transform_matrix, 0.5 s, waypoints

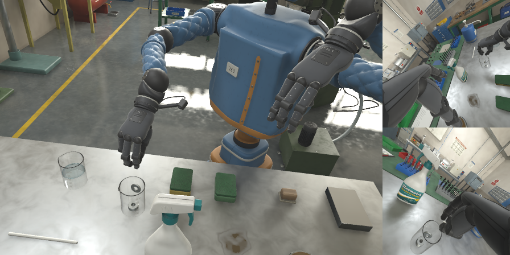R 678 128 173, 23 13 -96, 83 49 27, 6, tips 17 32 124, 24 55 124, 6 55 124, -13 42 58. L 455 389 399, 0 0 -100, -100 0 0, 96, tips 17 13 122, 29 -106 123, 6 -107 125, -18 -107 121. Camera 954 616 698, -55 -59 -59, -76 64 8
right matrix: -0.509 0.829 0.231 0.678 0.861 0.492 0.133 0.128 -0.004 0.267 -0.964 0.173; gripper: 0.006; thumb: 0.017 0.032 0.124; index: 0.024 0.055 0.124; middle: 0.006 0.055 0.124; ring: -0.013 0.042 0.058
left matrix: 0.000 -1.000 -0.003 0.455 -1.000 0.000 -0.002 0.389 0.002 0.003 -1.000 0.399; gripper: 0.096; thumb: 0.017 0.013 0.122; index: 0.029 -0.106 0.123; middle: 0.006 -0.107 0.125; ring: -0.018 -0.107 0.121

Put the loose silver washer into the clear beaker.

right matrix: -0.509 0.831 0.223 0.615 0.861 0.492 0.132 0.090 0.000 0.259 -0.966 0.210; gripper: 0.042; thumb: 0.017 0.017 0.124; index: 0.026 0.076 0.125; middle: 0.006 0.075 0.125; ring: -0.013 0.040 0.066
left matrix: 0.001 -1.000 -0.002 0.455 -1.000 -0.001 -0.001 0.388 0.001 0.002 -1.000 0.399
